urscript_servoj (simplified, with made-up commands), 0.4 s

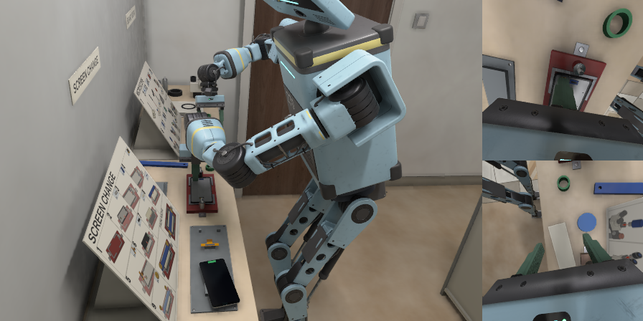R joints 34 82 -36 120 -88 68 -68, 331 -360 883, -3 34 -94, 99 12 1, 76. L joints 71 -4 -79 77 -130 92 -14, 401 -95 801, 1 -1 -100, -100 1 -1, 0. Torso joints 469. Base. Camera 437 1093 1518, -14 -87 -48, -99 13 6
right: servoj([0.5930, 1.4359, -0.6220, 2.0899, -1.5288, 1.1820, -1.1819])
right: rq_move(80)
left: servoj([1.2373, -0.0675, -1.3873, 1.3471, -2.2647, 1.6028, -0.2497])
left: rq_move(255)
set_torso([0.469])
set_base([0.000, 0.000, 0.0000])

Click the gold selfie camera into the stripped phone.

right: servoj([0.5954, 1.4433, -0.6181, 2.0981, -1.5254, 1.1800, -1.1779])
left: servoj([1.2363, -0.0647, -1.3658, 1.3692, -2.2694, 1.6430, -0.2454])
set_torso([0.468])
set_base([0.000, 0.000, -0.0003])
